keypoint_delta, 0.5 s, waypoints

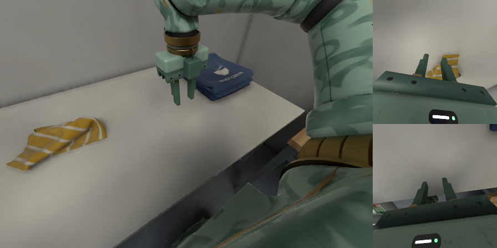R -7 219 282, 1 100 -1, 82 0 58, 36. L -477 232 70, 0 100 -1, -86 0 51, 32. Base. Head -35 50. Camera 1194, 0 77 64, 100 0 0

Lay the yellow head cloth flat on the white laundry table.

R499500499501500501501499501 L499500499501500500501500500 B503496480 E501500
